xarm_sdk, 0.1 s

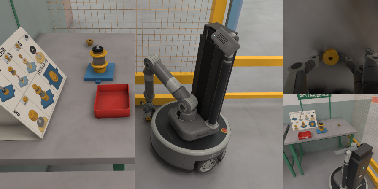R 170 -403 23, 0 1 -100, -91 -42 0, 45, tips 0 -36 175, 30 110 169, 0 32 177, -30 105 172. Camera 850 1088 1490, -31 -75 -59, -93 37 1
arm.set_servo_cartesian([170.1, -403.4, 23.0, 179.9, 0.4, -65.1])
arm.set_gripper_position(249)
arm.move_thumb(0.0, -36.0, 175.3)
arm.move_index(30.3, 109.8, 169.0)
arm.move_middle(0.0, 31.9, 177.3)
arm.move_ring(-30.3, 105.1, 172.1)

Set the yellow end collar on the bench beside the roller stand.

arm.set_servo_cartesian([169.9, -403.5, 23.0, 179.8, 0.4, -65.1])
arm.set_gripper_position(168)
arm.move_thumb(0.0, -12.2, 168.3)
arm.move_index(30.3, 107.8, 170.0)
arm.move_middle(0.0, -1.9, 165.3)
arm.move_ring(-30.3, 108.8, 169.3)
